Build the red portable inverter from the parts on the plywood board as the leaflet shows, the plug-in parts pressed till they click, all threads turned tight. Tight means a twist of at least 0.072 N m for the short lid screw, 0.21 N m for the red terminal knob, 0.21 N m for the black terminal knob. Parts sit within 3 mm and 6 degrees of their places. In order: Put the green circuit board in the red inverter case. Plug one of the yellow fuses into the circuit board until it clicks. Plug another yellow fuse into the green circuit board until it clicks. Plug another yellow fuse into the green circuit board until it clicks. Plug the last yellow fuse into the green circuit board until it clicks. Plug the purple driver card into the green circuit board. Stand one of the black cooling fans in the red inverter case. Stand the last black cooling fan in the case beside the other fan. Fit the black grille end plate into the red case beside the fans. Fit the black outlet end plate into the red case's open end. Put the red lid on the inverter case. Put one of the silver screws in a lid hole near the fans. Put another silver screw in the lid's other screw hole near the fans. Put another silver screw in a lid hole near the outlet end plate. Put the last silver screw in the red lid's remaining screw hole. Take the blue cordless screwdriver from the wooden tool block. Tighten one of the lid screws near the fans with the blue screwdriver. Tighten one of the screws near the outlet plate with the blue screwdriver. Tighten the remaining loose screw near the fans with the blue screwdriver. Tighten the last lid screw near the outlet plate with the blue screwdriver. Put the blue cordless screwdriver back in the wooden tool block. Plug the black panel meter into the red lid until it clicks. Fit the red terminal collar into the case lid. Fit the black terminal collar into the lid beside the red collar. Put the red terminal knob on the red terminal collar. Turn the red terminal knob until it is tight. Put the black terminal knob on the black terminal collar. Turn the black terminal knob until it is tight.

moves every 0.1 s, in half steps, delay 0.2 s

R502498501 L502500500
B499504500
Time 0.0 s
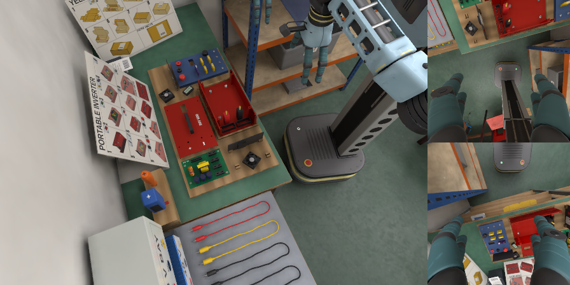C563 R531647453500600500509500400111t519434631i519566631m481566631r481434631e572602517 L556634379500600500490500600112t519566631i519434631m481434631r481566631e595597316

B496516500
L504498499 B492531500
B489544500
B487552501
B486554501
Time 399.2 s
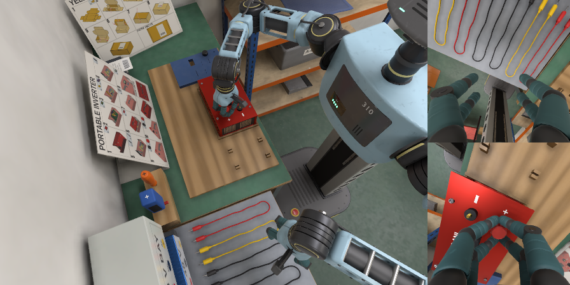C563 R500696381500600500424500435000t519495631i519506631m481506631r481494631e526653452 L538676264500600500428500569066t518541631i519459631m481459631r481541631e607628230

R502496501500650500500r500533472
R502496500500650500500
R502496500500650500500
R502496501500650500500
R500498502500650500500i500461467
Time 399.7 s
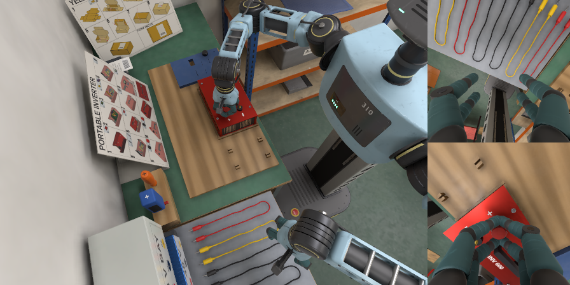C563 R500696381500600500412500547000t520498629i519505631m481504631r481498628e526654452 L538676264500600500428500569066t518541631i519459631m481459631r481541631e607628230

R500498502500650500500i500461466
R500498502500650500500m500462467
R500498502500650500500t499524483
R502496501500650500500
R502498501500650500500
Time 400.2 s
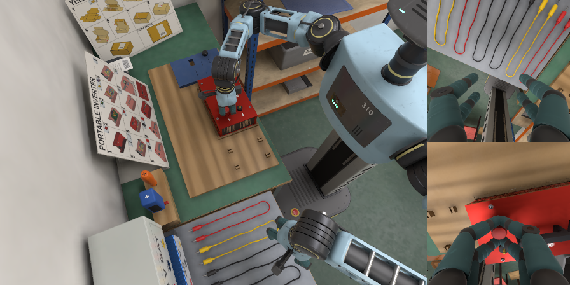C563 R500696380500600499493501600000t520499629i519505631m481505631r481499628e526654452 L538676264500600500428500569066t518541631i519459631m481459631r481541631e607628230

R502498501500650500500
R503498503500650500500t498524483
R503498503500650500500r500531474
R503498503500650498500e500500500
R505498503500650498500i500459465
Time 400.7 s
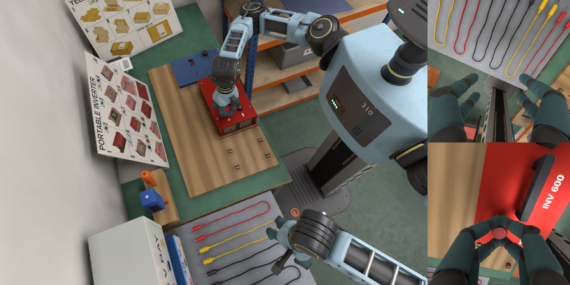C563 R500696380499600500586501550000t520499629i519506632m481505631r481499628e526656451 L538676264500600500428500569066t518541631i519459631m481459631r481541631e607628230

R504498501500650498500
R504498501500650500500
R504498501500650500500m500460465
R504496501500650500500
R504498499500646498500i500459465m500460466r500530475
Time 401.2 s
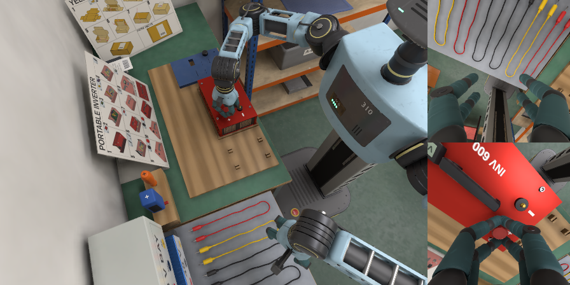C563 R499696381500600500583500444000t520499629i519507632m481507632r481500627e526656451 L538676264500600500428500569066t518541631i519459631m481459631r481541631e607628230

R504498499500624498500t499516489i500468476m500468476r500522484
R504498499500596500500t499500499i500488492m500488492r500503498
R504496499500558500500t499489502i500505498m500505498r500488503
R504496499t499487503i500509500m500508500r500486504
Rm500509501r500486504
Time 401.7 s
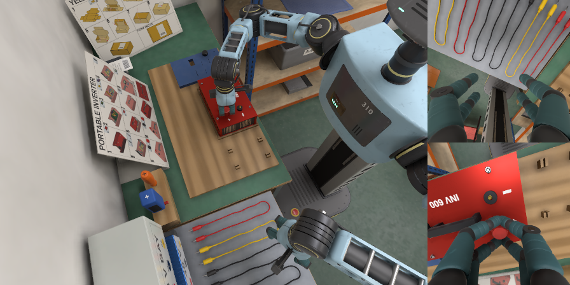C563 R500696381500600500505500400000t520497629i519505631m481507631r481499627e526658451 L538676264500600500428500569066t518541631i519459631m481459631r481541631e607628230

R502498501t499494501i500509501m500507501r500488503
Ri500504500m500503500r500494501
R500500500500496500500t499500500i500501500m500501500r500499500
R502500500500476500500t500501500i500499500
R502498500500448500500r500502500
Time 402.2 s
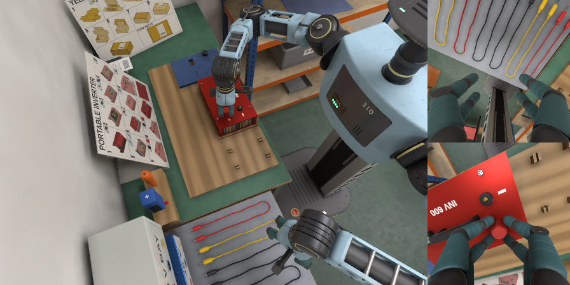C563 R500696381500600500498500400014t518485631i519515631m481515631r481484631e526658450 L538676264500600500428500569066t518541631i519459631m481459631r481541631e607628230

R502498501499408502500
R502498501499378502500
R502500501500358502500
R502500501500352500500t500499500
R500500502500350500500t500499500
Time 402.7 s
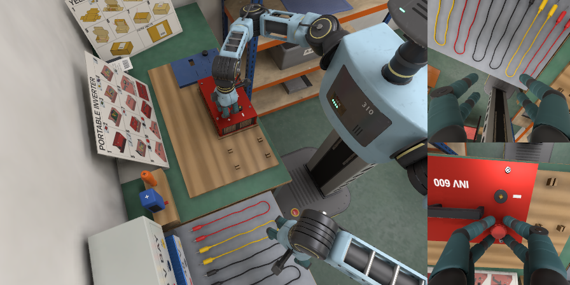C563 R500696381500600500552500414011t519487631i519514631m481515631r481486631e527657451 L538676264500600500428500569066t518541631i519459631m481459631r481541631e607628230

R502498501500350500500
R502498501500350502500
R502498500500350502500
R502500500500352502500
R502500500500352500500
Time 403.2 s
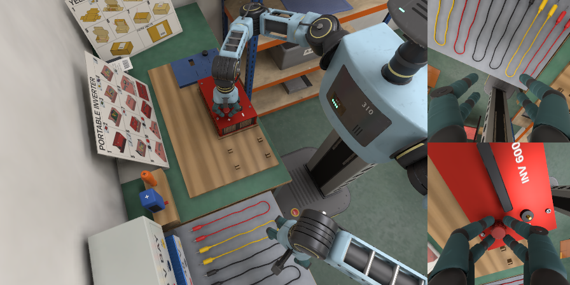C563 R500696381500600500598500520012t519486631i519514631m481515631r481486631e526656451 L538676264500600500428500569066t518541631i519459631m481459631r481541631e607628230

R502500501500350500500e499488502
R501500504500350500500
R500498502498350500500
R502498501498350500500
R502498500500350502500
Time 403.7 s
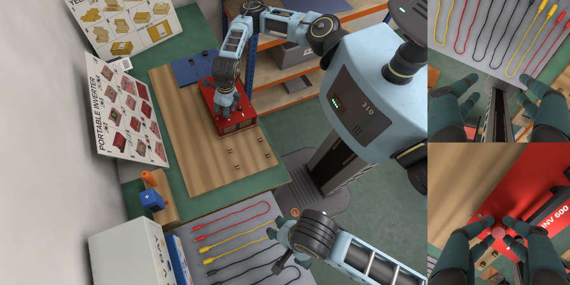C563 R500696381500600500526500597012t519486631i519514631m481515631r481486631e526654451 L538676264500600500428500569066t518541631i519459631m481459631r481541631e607628230

R502500501500350502500
R502500500500350502500
R500500502500350500500
R500498502500350500500
R502498501500350500500
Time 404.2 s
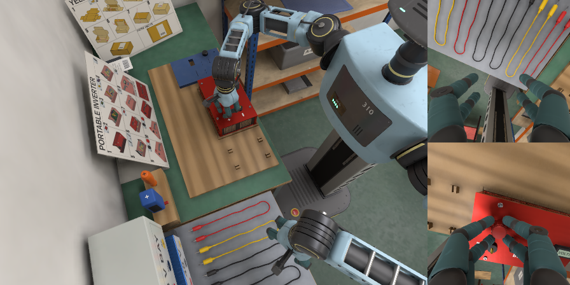C563 R500696381500600500432500574012t519486631i519514631m481514631r481486631e526654452 L538676264500600500428500569066t518541631i519459631m481459631r481541631e607628230

R502498501500352500500
R502500501500352500500t500505500i500496500m500495500r500505500
R502500501500350500500
R502500500500354500500t500505500i500495500m500495500r500505500
R502498500500374500500t500505500i500495500m500495500r500505500
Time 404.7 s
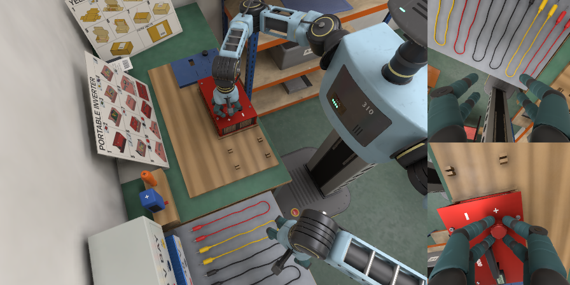C563 R500696381500600500404500472009t519488631i519513631m481513631r481487631e526653452 L538676264500600500428500569066t518541631i519459631m481459631r481541631e607628230

R502498500500408500500t500505500i500501500m500495500r500505500
R502498501500466500500t500505500i500502500m500495500r500505500
R502500501500522500500t500506497i500490496m500491496r500510495
R502500500500578500500t500515491i500473485m500476485r500525484
R502500500500614500500t500525483i500460472m500462471r500538470
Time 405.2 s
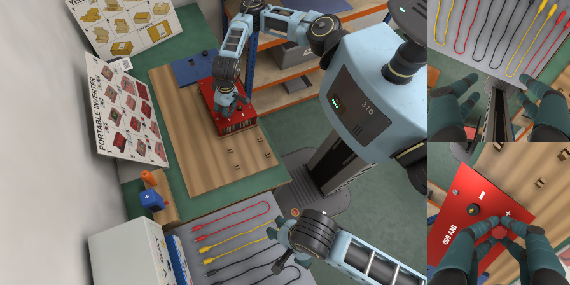C563 R500696381500600500444500417000t519494631i519511631m481507632r481493632e526653452 L538676264500600500428500569066t518541631i519459631m481459631r481541631e607628230

R502498500500636500500t500525482i500463470m500463469r500536469
R502496501500642500500t499524483r500535470e498496499
R502498501500644500500
R502498500500642500500m500462468r500534471
R502498500498642500500
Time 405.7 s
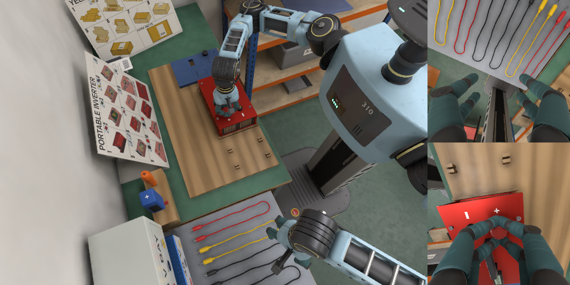C563 R500696381500600500401500489000t520497629i519503629m481505631r481499629e526654452 L538676264500600500428500569066t518541631i519459631m481459631r481541631e607628230

R500498502498642500500i500464470
R500498502500644500500m500462467
R500498502500644500500
R500498502500644500500
R500498502500642500500
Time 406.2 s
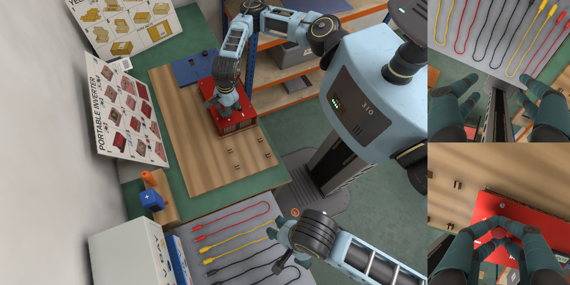C563 R500696381500600500451500587000t520497629i519503629m481506631r481500628e526654452 L538676264500600500428500569066t518541631i519459631m481459631r481541631e607628230

R502498501500642500500
R502498501500642500500
R502498501500644500500
R503498503500644498500m500460466
R503498503500644498500r500532472
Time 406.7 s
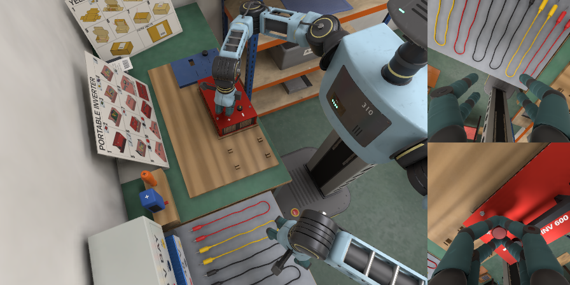C563 R500696380499600499543501590000t520496629i519504630m481507632r481500628e526655452 L538676264500600500428500569066t518541631i519459631m481459631r481541631e607628230

R503498503500642498500m500459465
R502498501500642500500
R502498501500638500500r500531473
R504498501500620500500e497498497
R504498501500592498500
